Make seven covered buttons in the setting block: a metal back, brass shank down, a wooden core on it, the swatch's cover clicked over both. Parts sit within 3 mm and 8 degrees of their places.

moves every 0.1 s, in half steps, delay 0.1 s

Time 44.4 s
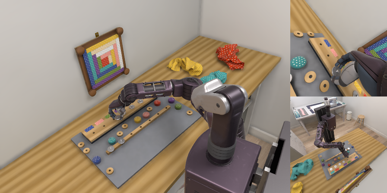C539 R444695466499600501411499546028t513519604i520559605m505560605r492534550l482534546e532657459

R479508520
R493504505
hold
hold
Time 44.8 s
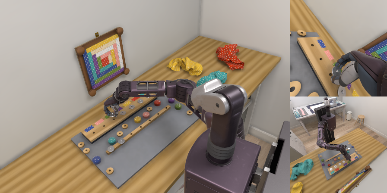C539 R438697472499600501411499545028t513519604i520559605m505560605r492534550l482534546e527657458

hold
R501512498
R499522497
R499526497t499505499r500501499l500500499
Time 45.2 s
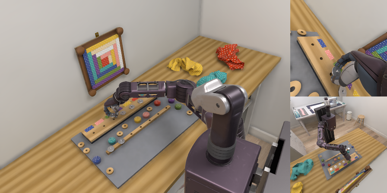C539 R438699472499600501411498545028t513519604i520559605m505560605r492534550l482534546e527658458

R499518497
R502514497
R502510497
R501506498
